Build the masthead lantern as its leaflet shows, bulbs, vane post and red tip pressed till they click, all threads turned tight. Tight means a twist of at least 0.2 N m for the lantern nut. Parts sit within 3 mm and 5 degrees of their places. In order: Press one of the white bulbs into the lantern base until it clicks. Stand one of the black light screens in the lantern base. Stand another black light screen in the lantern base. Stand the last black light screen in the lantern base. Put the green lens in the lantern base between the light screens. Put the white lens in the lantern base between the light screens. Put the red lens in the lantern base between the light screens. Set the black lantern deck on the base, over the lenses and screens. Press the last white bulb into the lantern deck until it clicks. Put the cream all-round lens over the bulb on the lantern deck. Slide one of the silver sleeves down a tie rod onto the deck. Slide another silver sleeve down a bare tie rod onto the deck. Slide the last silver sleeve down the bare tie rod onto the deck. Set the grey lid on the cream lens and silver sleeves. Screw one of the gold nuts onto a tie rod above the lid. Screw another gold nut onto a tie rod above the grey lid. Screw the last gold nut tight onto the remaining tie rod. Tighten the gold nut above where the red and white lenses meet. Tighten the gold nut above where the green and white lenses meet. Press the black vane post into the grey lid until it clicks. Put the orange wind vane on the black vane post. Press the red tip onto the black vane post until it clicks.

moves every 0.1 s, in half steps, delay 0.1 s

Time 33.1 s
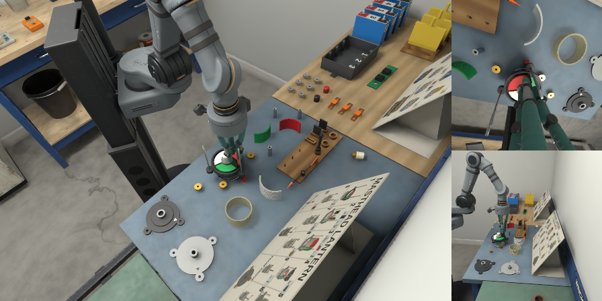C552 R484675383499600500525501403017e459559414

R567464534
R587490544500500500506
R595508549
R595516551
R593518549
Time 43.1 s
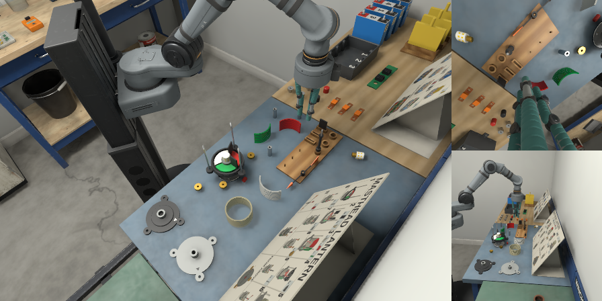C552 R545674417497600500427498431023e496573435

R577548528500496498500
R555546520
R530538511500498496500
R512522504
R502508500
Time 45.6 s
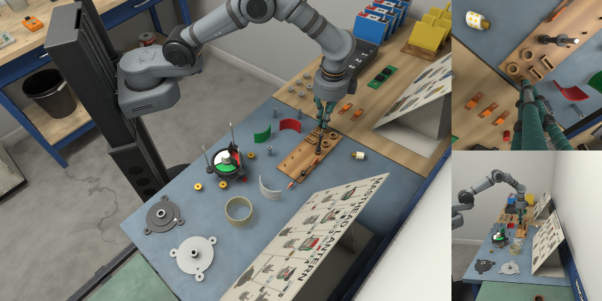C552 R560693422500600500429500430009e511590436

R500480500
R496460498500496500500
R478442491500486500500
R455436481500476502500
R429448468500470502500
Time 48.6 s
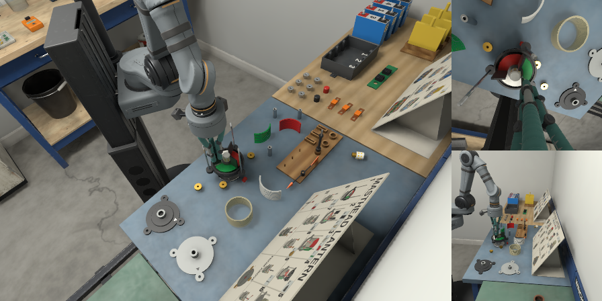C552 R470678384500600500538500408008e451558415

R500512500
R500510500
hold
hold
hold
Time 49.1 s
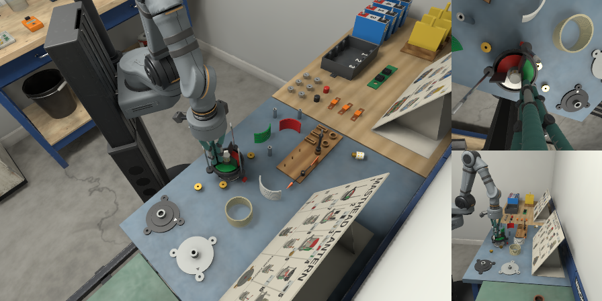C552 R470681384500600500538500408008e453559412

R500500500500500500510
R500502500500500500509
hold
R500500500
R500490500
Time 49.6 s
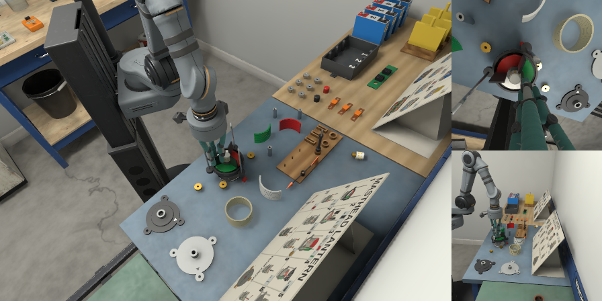C552 R470681384500600500538500408017e453559412

R500474500
R502454500
R502436502500498500500
R510424510502496500507
R523414521502492500500
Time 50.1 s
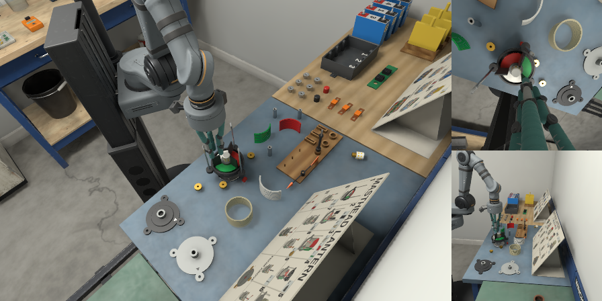C552 R471670385500600500539500408017e448557419

R543424535500492500500
R561446552500492500500
R572472564502492500500
R578494568502492500500
R578512568502492500500
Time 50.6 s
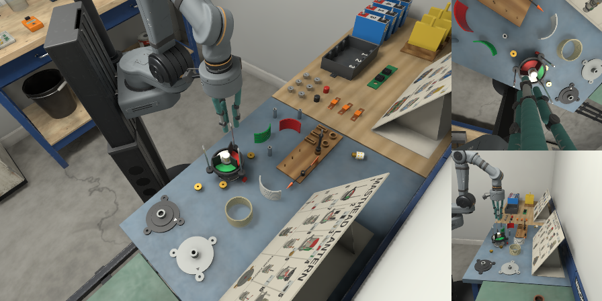C552 R485655396500600500545500411024e446556432

R576524566500492500500
R572536562500494500500
R566548558500494498500
R559564550500492498500
R547578539500492498500
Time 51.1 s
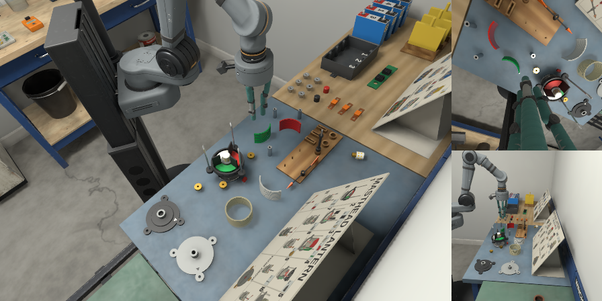C552 R505664413499600499551500414024e461557435

R531586527502494498500
R516588514500494498500
R506574504500494496500
R500550500
R498524498
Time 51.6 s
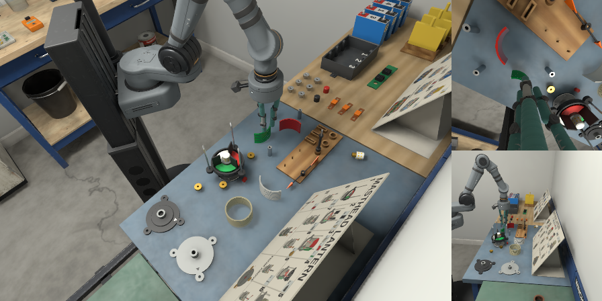C552 R511686418499600500556500417024e480563432

R498508498
R498502500500500500500
R500500500
hold
hold
R500518498
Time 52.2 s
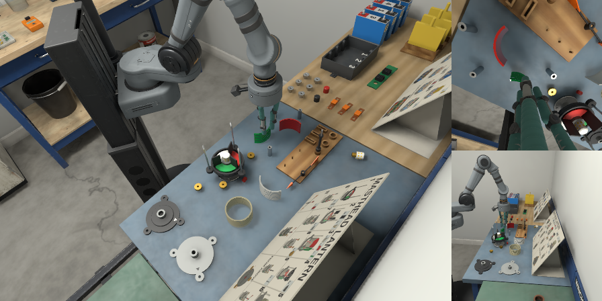C552 R511688418500600500556500417024e482564431

R500534496500498502500
R500538496
R500530498
R498516500
hold
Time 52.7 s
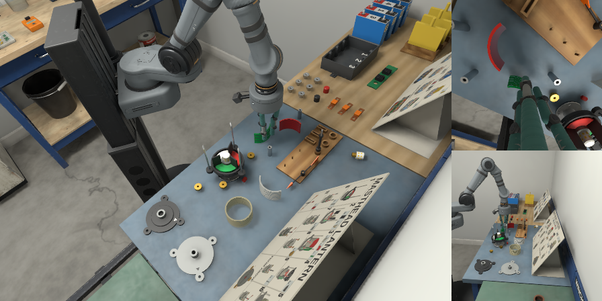C552 R511695417499600500557501418024e488568428

hold
R500500500500500500476
R500500500
hold
hold
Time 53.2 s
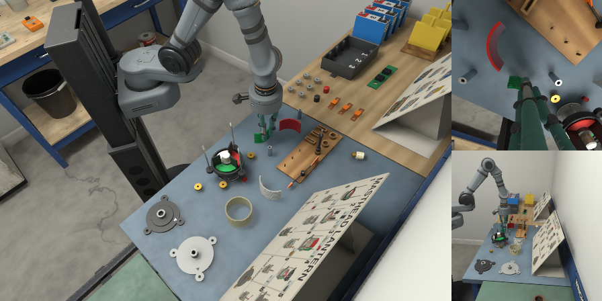C552 R511695417499600500557501418016e488569428

hold
hold
hold
hold
hold
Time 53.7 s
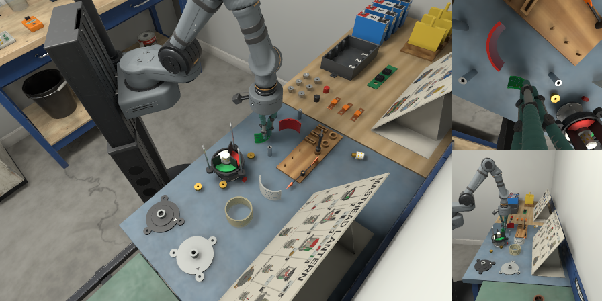C552 R511695417499600500557501418007e488569428

hold
R500476500
R498450498
R492424490
R483410479
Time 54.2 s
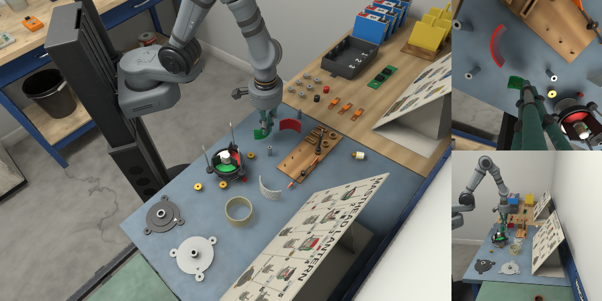C552 R510688417499600500557500418007e484566430

R471412465
R457424451
R448442434
R440458424500504500500
R436472420500524502500
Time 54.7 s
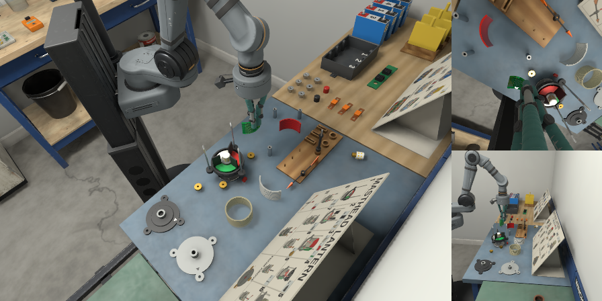C552 R500668404500600500557500418007e463558430

R432480420500548502500
R432484418500564502500
R434488418500570502500
R436496422500570502500
R444506432498564502500
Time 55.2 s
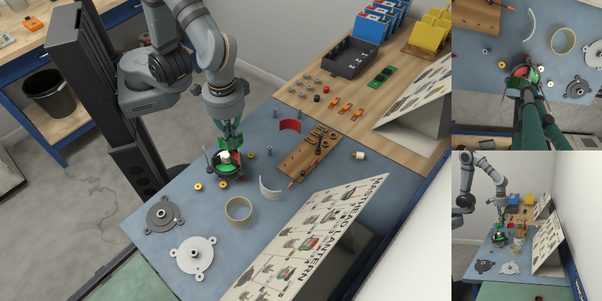C552 R482663383500600501509501400007e453557422

R465518457498546502500
R486524484498524500500
R498518498498510500500
hold
hold
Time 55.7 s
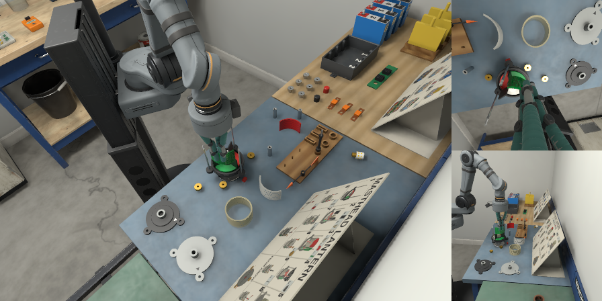C552 R475667376499600501479500402007e452558416

hold
R500520502500498500500
R500542504500496500500
R500552502
R500552500
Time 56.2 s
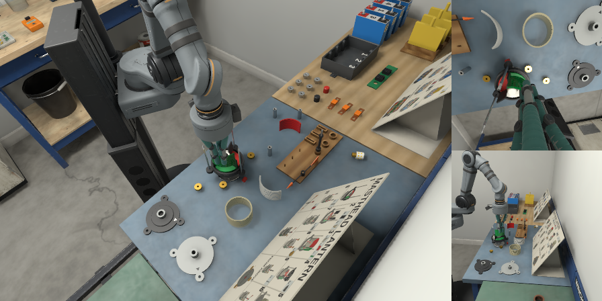C552 R475673376499600501481500402007e454559413

R500538502
R500522506
R500512504
R500512502
R500508500
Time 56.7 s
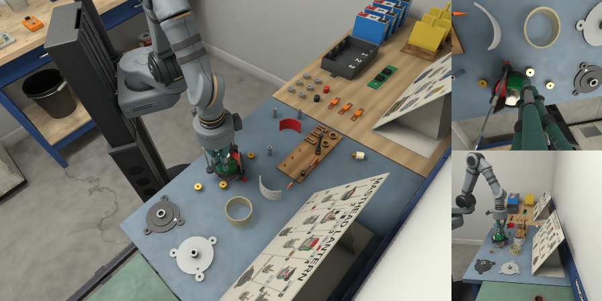C552 R475681377499600500481500402007e457561408

hold
hold
R500502500500500502511
hold
R500502500500500500500
hold
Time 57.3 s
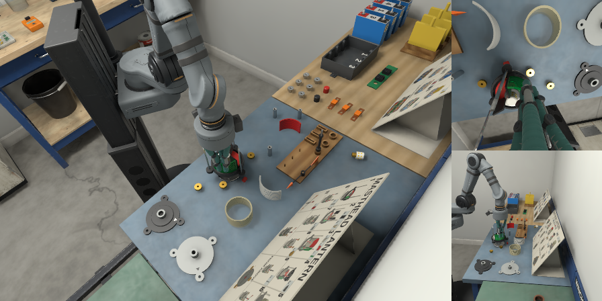C552 R475682377499600501481500402011e458562408

hold
hold
R502490500
R502476500
R500458500500502500500
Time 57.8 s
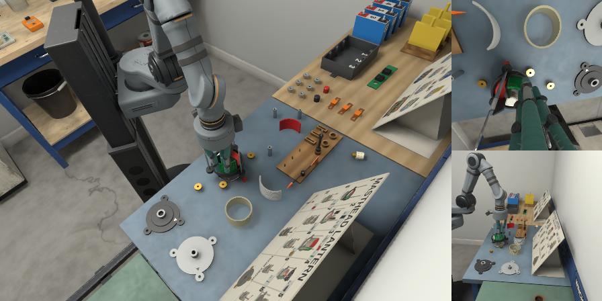C552 R475681377499600501481500402018e458561408

R500444500500508500500
R506428498500514500506
R514416494500520500500
R530420487500524500500
R555436476502524500500
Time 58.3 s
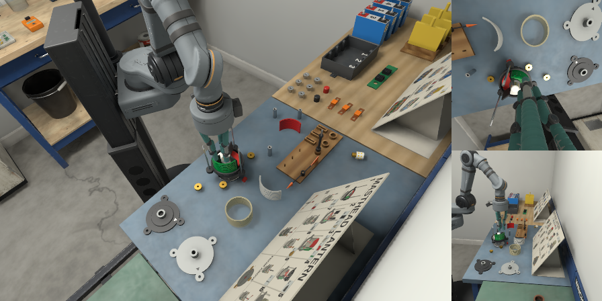C552 R476664376499600500471500404024e452557418

R573468466502524500500
R583504460500524500500
R579536462500524500500
R571558466500526498500
R559574472498526498500
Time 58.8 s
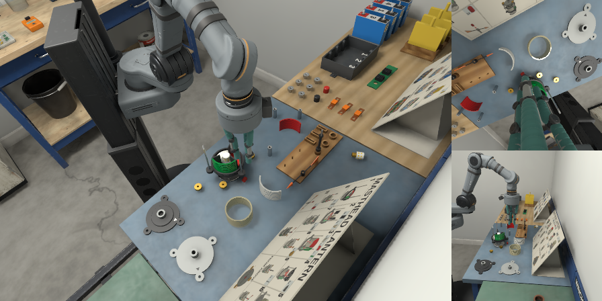C552 R494659367499600501451500413024e463562410

R543586479498524498500
R526590489498524498500
R512588494498522498500
R504572498498518498500
R500550498498512498500
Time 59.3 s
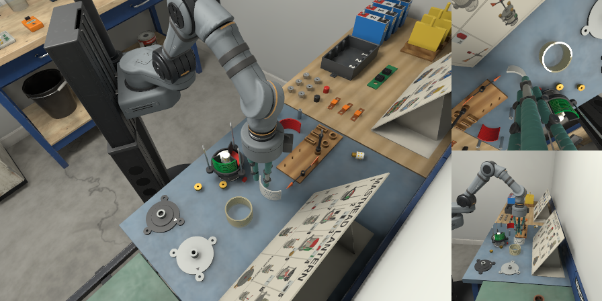C552 R504681362499600501433500426024e476573399

R500526498498506498500
hold
hold
hold
R500516500
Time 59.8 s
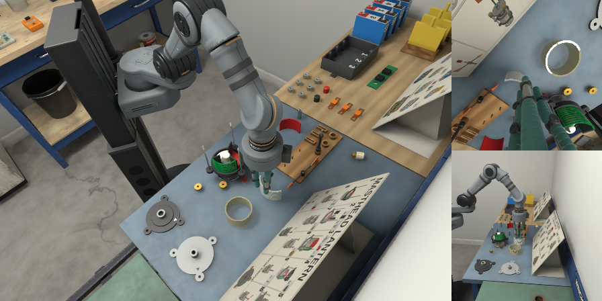C552 R504687362500600500428500430024e478576398

R502534500500502500500
R502538498
R500530500
R500516500
hold
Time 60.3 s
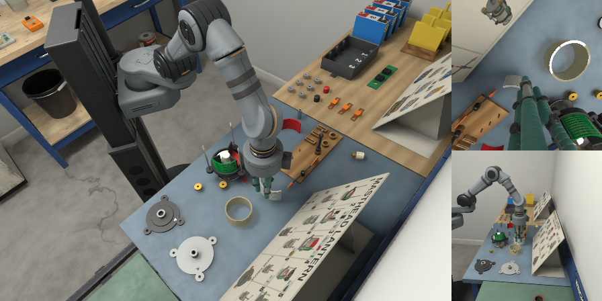C552 R505695362500600500428500431024e480579395

hold
R500500500500500500476
hold
hold
hold
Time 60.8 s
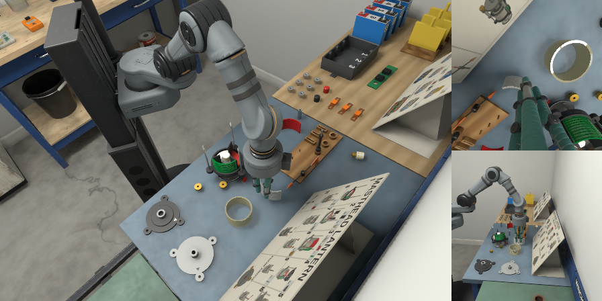C552 R505695362500600500428500431017e480580395

hold
hold
hold
hold
hold
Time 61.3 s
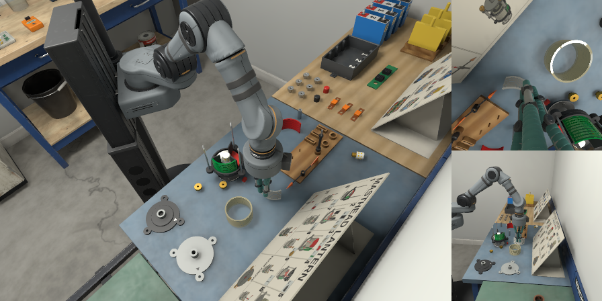C552 R505695362500600500428500431007e480580395

hold
R500476500500510500500
R500448500500524500500
R500420500502544500500
R500402500502560502500
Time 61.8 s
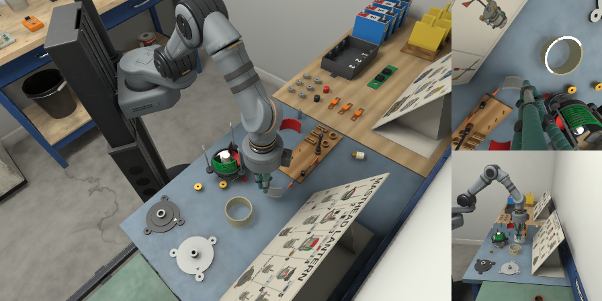C552 R505688362500600500420500441007e479577397

R500394500502566502500
R498394502500568502500
R494394506500568500500
R488396514502568500500
R469410529502568502500
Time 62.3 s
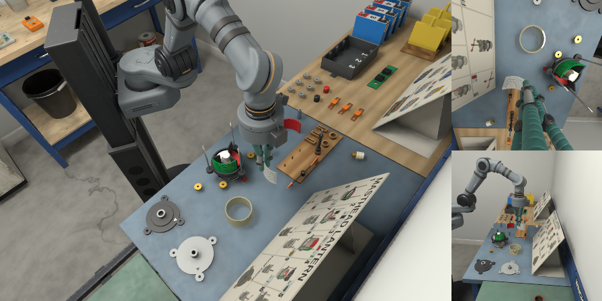C552 R504659363500600500400500499007e472568407

R449430547502570502500
R432462562500570502500
R424490572502566502500
R422512574502558502500
R422524572502546502500
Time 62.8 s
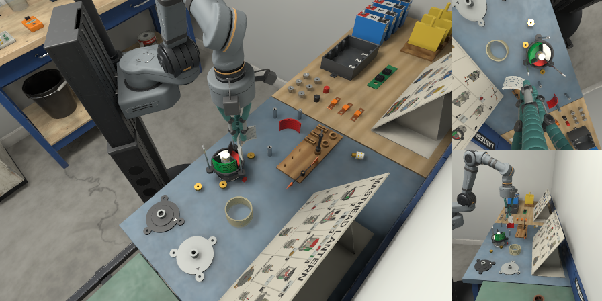C552 R488647378501600500419501558007e461559424

R424532572502526504500
R428540568
R440558556
R455572541
R475564521
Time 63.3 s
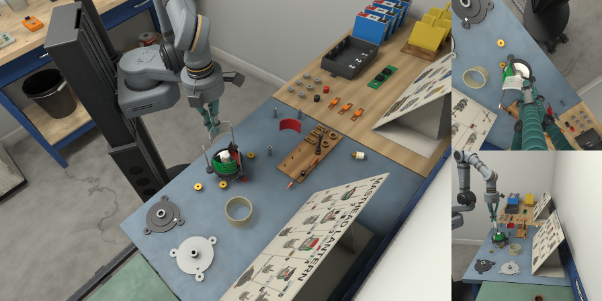C552 R471659395500600500429500571007e452556442

R490542508
R498520504
R500506502
hold
hold
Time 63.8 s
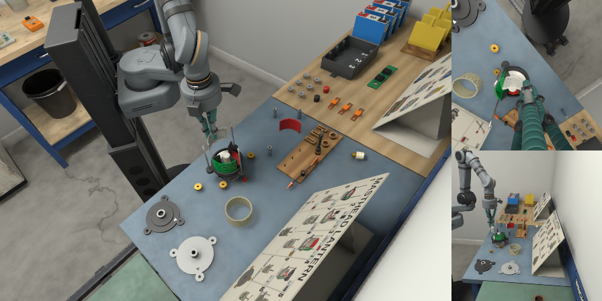C552 R469667397499600500429499570007e453556439

R500506500500504500500
R500516500500508498500
R502532500500508498500e516506486
R500544500e525510477
R502546500e521512473
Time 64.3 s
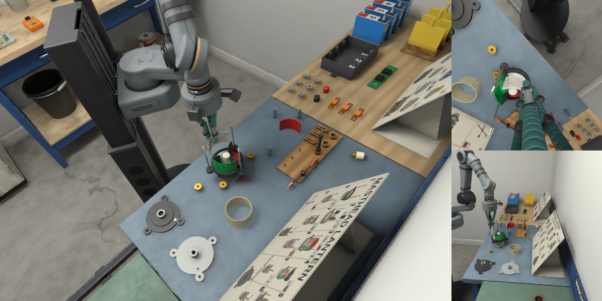C552 R469672397500600501432499574007e455557437

R502540498e517512476
R500526498
R502516498
R502514498
R500512498
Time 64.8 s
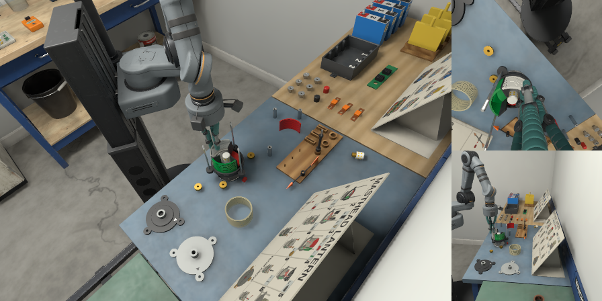C552 R469680397500600501432500573007e459559431

R500508500
hold
hold
R500502500500500500511
hold
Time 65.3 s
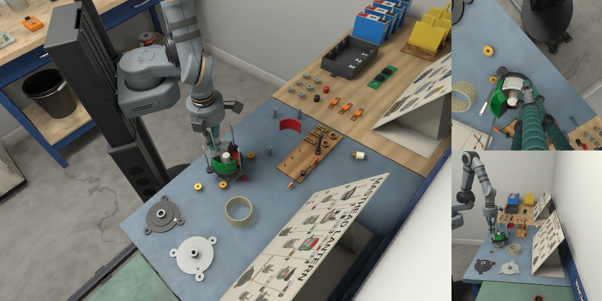C552 R469681397500600500432500574007e459560429

hold
hold
hold
hold
R500490500
R500474500
